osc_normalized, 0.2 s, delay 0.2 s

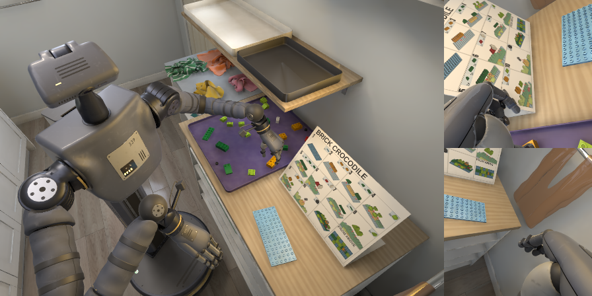R 419 -75 204, 0 0 -100, 99 15 0, 96, tips 15 -12 123, 21 106 124, 4 106 125, -13 107 122, -28 104 102. L 423 419 103, 0 0 -100, -98 19 0, 32, tips 15 -13 124, 16 -78 125, 6 -44 74, -10 -40 65, -21 -39 60. Base. Camera 676 -266 976, -40 54 -74, 85 53 -7

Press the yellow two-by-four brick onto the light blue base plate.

[0.000, 0.000, 0.000, 0.000, 0.000, 0.000, -1.00, 0.000, 0.000, 0.000, 0.000, 0.000, 0.000, 0.000, 0.000, 0.000, 0.000, 0.000, 0.000, 0.000, 0.000, 0.000, -0.005, 0.087, -0.044, 0.003, -0.001, 0.006, 0.28, -0.003, 0.029, 0.004, -0.010, -0.034, 0.004, 0.000, 0.000, 0.000, 0.000, 0.000, 0.000, 0.000, 0.000, 0.000, 0.000, 0.000, 0.000]
